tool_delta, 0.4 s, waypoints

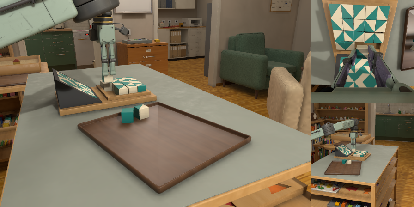R -172 162 846, 0 100 0, 44 0 -90, 31. Base. Camera 272, -1 33 94, 100 2 0

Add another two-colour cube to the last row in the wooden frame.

R500494507500500503496 B500500500
